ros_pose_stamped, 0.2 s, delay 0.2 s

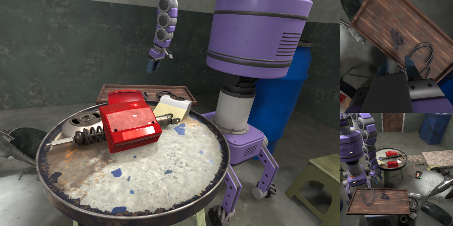R 442 246 590, 30 17 -94, 49 -87 0, 47. Base. Camera -549 721 870, 75 -48 -46, -50 -86 8
pose: {position: {x: 0.4421, y: 0.2461, z: 0.5899}, orientation: {x: -0.953, y: -0.248, z: -0.170, w: 0.044}}
gripper: {position: 0.0468}
base: {forward: 0.0000, left: 0.0000, turn_left: 0.000}

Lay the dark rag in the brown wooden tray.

finished: true
